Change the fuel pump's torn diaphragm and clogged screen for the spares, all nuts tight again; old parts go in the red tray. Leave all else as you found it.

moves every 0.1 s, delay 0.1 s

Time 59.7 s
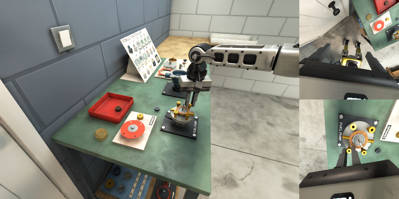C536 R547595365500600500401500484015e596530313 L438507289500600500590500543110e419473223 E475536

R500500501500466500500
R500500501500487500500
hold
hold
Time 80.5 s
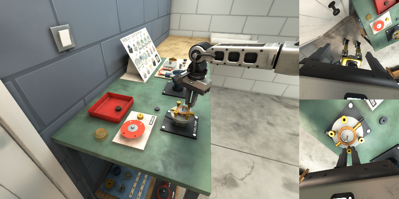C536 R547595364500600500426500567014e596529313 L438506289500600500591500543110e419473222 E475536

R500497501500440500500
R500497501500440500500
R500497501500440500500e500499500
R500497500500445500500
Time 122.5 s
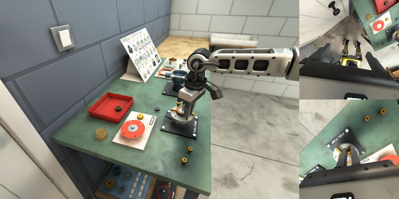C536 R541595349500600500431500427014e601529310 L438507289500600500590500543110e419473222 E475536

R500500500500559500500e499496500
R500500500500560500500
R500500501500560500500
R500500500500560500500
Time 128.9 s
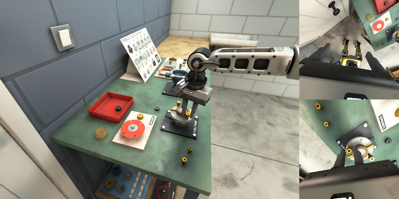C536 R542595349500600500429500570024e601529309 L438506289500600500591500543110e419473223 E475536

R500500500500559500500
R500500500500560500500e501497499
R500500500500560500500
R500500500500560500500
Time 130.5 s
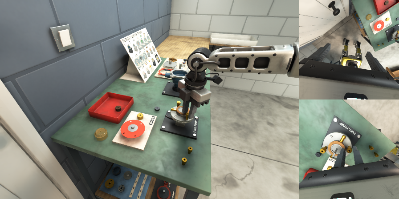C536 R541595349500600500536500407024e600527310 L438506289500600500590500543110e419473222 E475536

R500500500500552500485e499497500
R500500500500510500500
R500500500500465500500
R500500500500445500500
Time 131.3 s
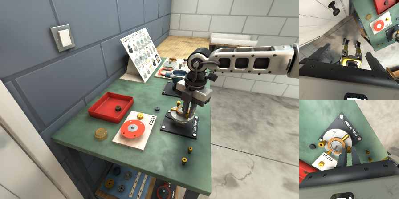C536 R541595349500600500576500435014e601528309 L438506289500600500591500542110e419473222 E475536

R500500500500440500500
R500500500500441500500e501499499
R500500500500441500500
R500500500500440500500
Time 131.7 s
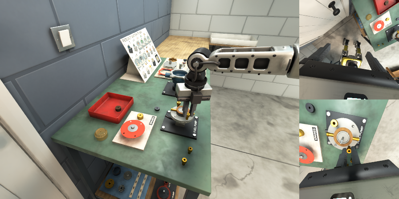C536 R541595349500600500600500507014e601528309 L438506289500600500590500543110e419473222 E475536

R500500500500440500500
R500500500500440500500e500499500
R500500500500440500500
R500500500500440500500
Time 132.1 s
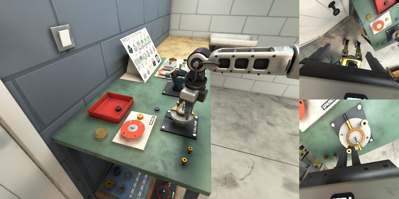C536 R541595349500600500557500582014e601528310 L438506289500600500591500543110e419473223 E475536

R500500500500441500500
R500500500500441500500e501499499
R500500500500440500500
R500500500500440500500
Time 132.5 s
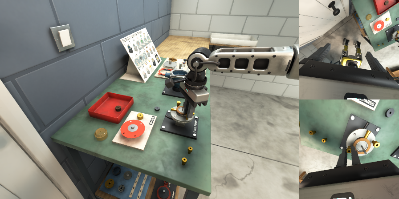C536 R541595349500600500462500593014e601528310 L438506289500600500590500543110e419473223 E475536

R500500500500440500500
R500500500500440500500e500499500
R500500500500440500500
R500500501500441500500
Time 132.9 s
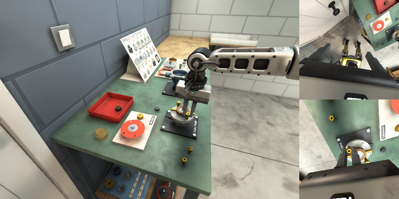C536 R541595349500600500404500528014e601529309 L438506289500600500591500542110e419473223 E475536

R500500501500441500500
R500500500500440500500e500500500
R500500500500444500500
R500500500500465500500
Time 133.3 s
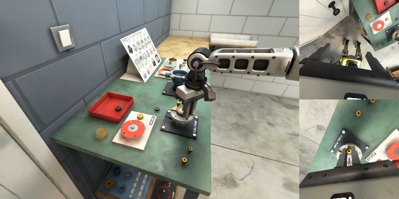C536 R541595349500600500417500444014e601529310 L438506289500600500591500543110e419473222 E475536

R500500500500487500500
hold
hold
R500500500500525500510
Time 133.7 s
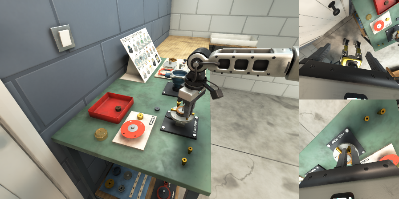C536 R541595349500600500431500428014e601530310 L438507289500600500590500543110e419473222 E475536

R500500500500550500500e501497499
R500500500500559500500
R500500500500560500500
R500500500500560500500
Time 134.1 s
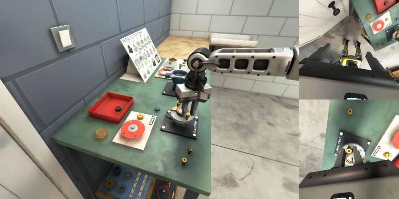C536 R541595349500600500401500488024e601529310 L438507289500600500590500543110e419473223 E475536

R500500501500560500500e501497499
R500500500500559500500
R500500500500559500500
R500500500500560500500
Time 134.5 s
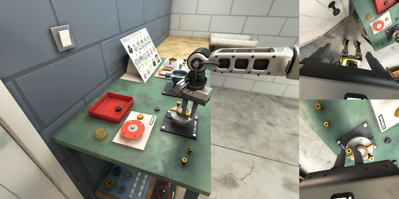C536 R541595349500600500428500570024e601529310 L438507289500600500590500543110e419473222 E475536

R500500500500560500500e499496500
R500500500500560500500
R500499500500560500500
R500500500500559500500
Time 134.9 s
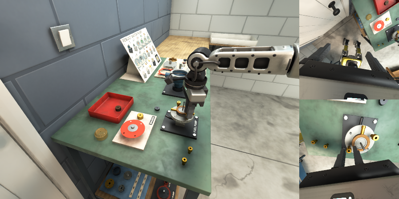C536 R541595349500600500510500599024e601528310 L438506289500600500590500543110e419473223 E475536

R500500500500559500500
R500500500500560500500e500499500
R500500500500560500500
R500500500500560500500
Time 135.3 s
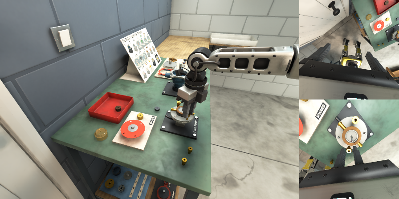C536 R541595349500600500584500555024e601528309 L438506289500600500591500542110e419473223 E475536

R500501500500560500500e499496500
R500500500500559500500
R499499500500559500500
R500500500500560500500
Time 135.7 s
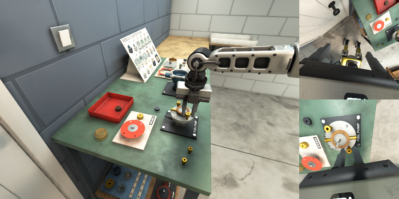C536 R541595349500600500595500470024e601527309 L438506289500600500590500543110e419473222 E475536

R500500500500560500500
R500500500500559500500e499496500
R500500500500559500500
R500500500500560500500
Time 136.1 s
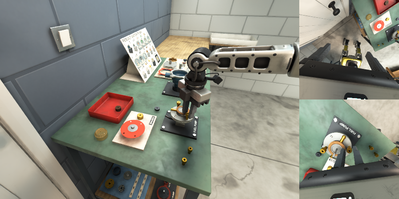C536 R541595349500600500546500411024e600527309 L438506289500600500590500543110e419473222 E475536

R500500500499552500485
R500500500500510500500
R500500500500466500500
R500500500500445500500e500500500
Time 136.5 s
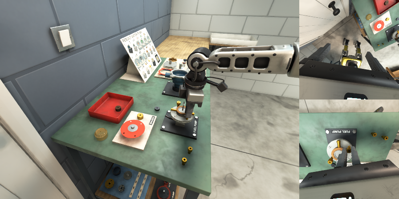C536 R541595349500600500498500400014e600527310 L438506289500600500591500543110e419473223 E475536

R500500500500441500500
R500500500500440500500
R500500500500440500500e500500500
R500500500500440500500
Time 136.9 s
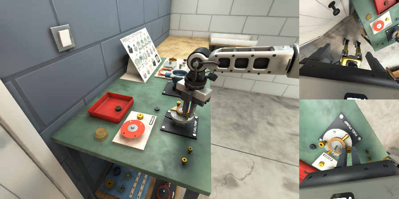C536 R541595349500600500576500434014e601528310 L438506289500600500591500543110e419473223 E475536

R500500500500440500500
R500500500500440500500e501499499
R500500500500440500500
R500500500500440500500
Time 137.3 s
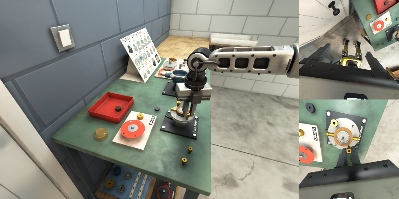C536 R541595349500600500598500518014e601527310 L438506289500600500590500543110e419473222 E475536

R500500500500441500500
R500500500500441500500e500500500
R500500500500440500500
R500500500500440500500
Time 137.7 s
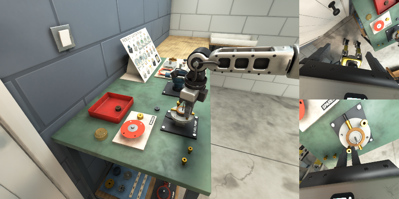C536 R541595349500600500548500588014e601528310 L438506289500600500591500543110e419473223 E475536

R500500500500440500500e500500500
R500500500500440500500
R500500500500440500500
R500500500500441500500
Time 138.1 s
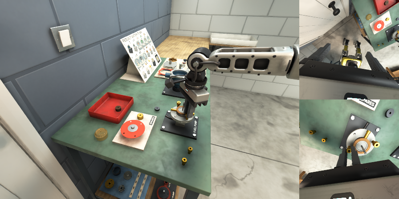C536 R541595349500600500462500592014e601528309 L438506289500600500590500543110e419473222 E475536

R500500500500441500500e500500500
R500500500500440500500
R500500500500440500500
R500500500500440500500e501499499
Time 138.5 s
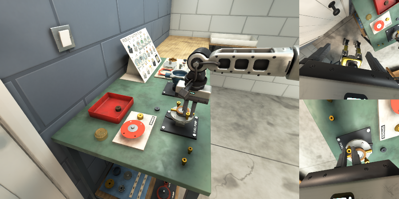C536 R541595349500600500404500528014e601529309 L438507289500600500590500543110e419473222 E475536

R500500500500441500500
R500500500500441500500
R500500500500444500500
R500500500500465500500
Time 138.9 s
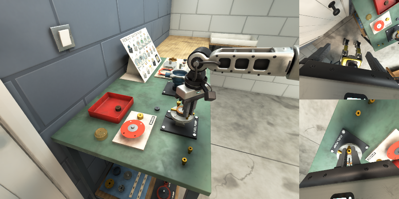C536 R541595349500600500417500444014e601529309 L438506289500600500591500543110e419473222 E475536

R500500500500487500500
hold
hold
R500500500500525500510e498496501
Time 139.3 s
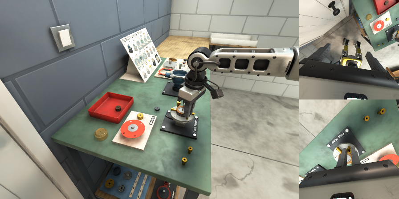C536 R541595349500600500431500428014e601530309 L438506289500600500591500543110e419473223 E475536

R500500500500550500500
R500500500500559500500
R501500500500560500500
R500500500500560500500e501498499
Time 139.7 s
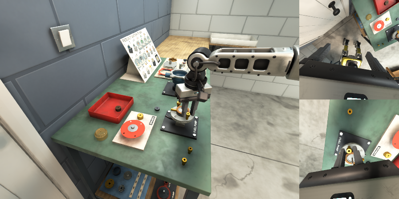C536 R541595349500600500403500478024e601529309 L438506289500600500590500543110e419473223 E475536

R500500500500560500500
R500500500500560500500
R500500500500560500500
R500500500500559500500e498497501
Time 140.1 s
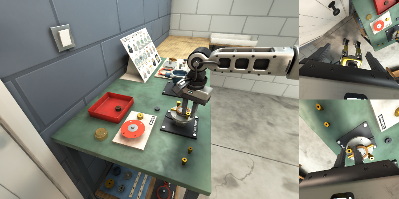C536 R542595349500600500429500571024e601529309 L438506289500600500590500543110e419473223 E475536

R500500500500559500500
R500500500500560500500
R500500500500560500500
R500500500500560500500e501497499
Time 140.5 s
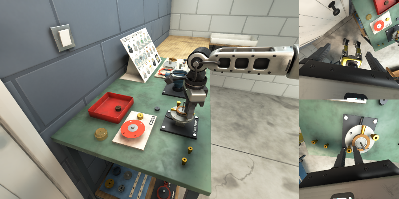C536 R541595349500600500510500599024e601528309 L438506289500600500591500543110e419473223 E475536

R500500500500560500500
R500500500500560500500
R500500500500560500500
R500500500500559500500e501497499
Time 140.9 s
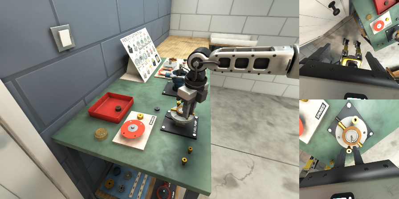C536 R542595349500600500584500554024e601528309 L438506289500600500590500543110e419473223 E475536

R500500500500559500500
R499500500500560500500
R500500500500552500485
R500500500500510500500
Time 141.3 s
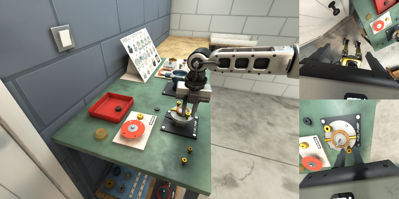C536 R541595349500600500595500470024e601528309 L438507289500600500590500543110e419473222 E475536

R500499500500466500500e498498501
R500499500500445500500
R500499500500440500500
R500499500500440500500
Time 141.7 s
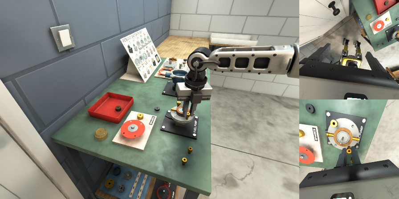C536 R541595349500600500599500517015e601527309 L438506289500600500590500543110e419473222 E475536

R500499500500440500500e500499500
R500499500500440500500
R500499500500440500500
R500498500500440500500
